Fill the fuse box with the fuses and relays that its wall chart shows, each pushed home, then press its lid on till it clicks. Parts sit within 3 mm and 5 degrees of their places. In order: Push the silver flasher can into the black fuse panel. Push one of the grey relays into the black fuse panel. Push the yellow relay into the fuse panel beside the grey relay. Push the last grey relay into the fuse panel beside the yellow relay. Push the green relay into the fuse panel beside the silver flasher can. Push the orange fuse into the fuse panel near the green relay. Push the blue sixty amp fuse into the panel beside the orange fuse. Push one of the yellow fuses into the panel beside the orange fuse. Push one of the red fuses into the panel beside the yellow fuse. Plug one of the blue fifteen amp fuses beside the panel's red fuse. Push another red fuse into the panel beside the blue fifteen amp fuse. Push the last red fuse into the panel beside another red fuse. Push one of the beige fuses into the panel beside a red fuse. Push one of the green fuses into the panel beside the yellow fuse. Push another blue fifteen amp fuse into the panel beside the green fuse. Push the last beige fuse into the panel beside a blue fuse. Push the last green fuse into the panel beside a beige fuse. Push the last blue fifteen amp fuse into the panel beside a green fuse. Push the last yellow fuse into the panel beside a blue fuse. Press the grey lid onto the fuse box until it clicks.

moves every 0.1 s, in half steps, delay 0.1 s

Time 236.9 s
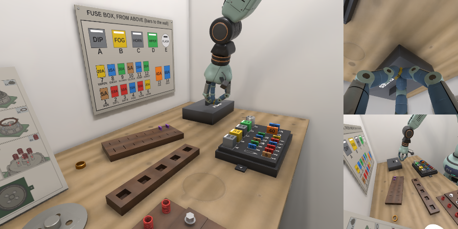C519 R540545421497595530418480553002t500488646i506505644m494505644e577428347

R500500506477556511500
R500502506479554509500
R500502508482552505500
R500502506482548503500
R500502504484544503500
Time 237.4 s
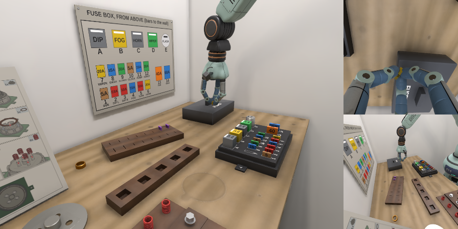C519 R540546422499599511458489590002t500488646i506505644m494505644e576433354

R500502504486538501500
R500500504488532499500
R500488500494520500500
R500476492498510500500
R504474468500510500500
